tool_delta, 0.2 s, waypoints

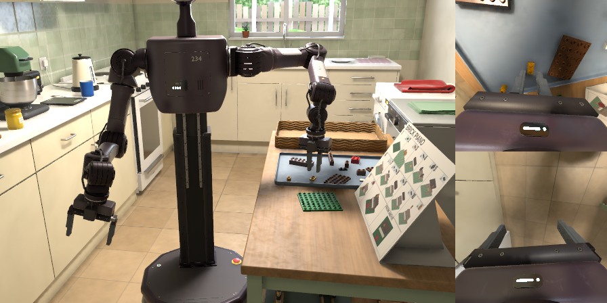R -424 639 1099, -27 96 0, 96 27 -1, 110. L 312 571 1454, 0 100 0, 86 0 -50, 23. Base. Camera 623, -1 33 95, 100 2 0

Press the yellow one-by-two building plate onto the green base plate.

R500500500500500500500 L501499511500500500500 B500500500
